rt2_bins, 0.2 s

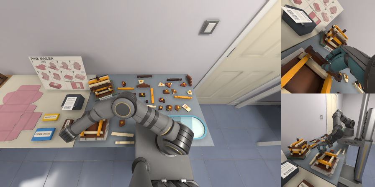R 209 502 102, 12 0 -99, 99 1 12, 10, tips 13 28 105, 18 50 106, 3 51 105. Base. Head 0 58. Camera 8 160 745, 53 0 -85, 0 -100 0

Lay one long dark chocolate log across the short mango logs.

0 128 128 124 128 131 128 255 128 128 128 128 128 128 128 128 128 128 128 128 128 128
